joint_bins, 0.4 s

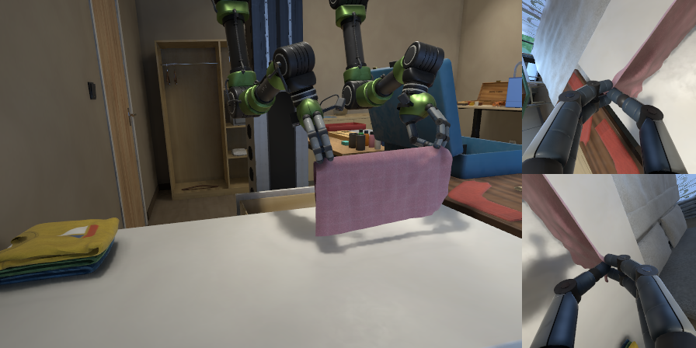R joints -5 6 106 14 -104 32, 599 -168 1010, 68 -6 -73, 63 -45 63, 0, tips 0 -6 145, 12 2 146, -12 3 146. L joints -7 9 102 18 -103 29, 613 126 1010, 68 -6 -73, -68 -42 -60, 0, tips 0 6 145, 12 -3 146, -12 -2 145. Torso joints 748. Base. Camera 1226 -517 1149, -92 30 -24, 32 95 -4

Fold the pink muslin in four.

130 149 102 126 130 123 0 128 128 128 128 128 128 128 128 128 128 153 96 124 129 121 0 128 128 128 128 128 128 128 128 128 128 128 128 128
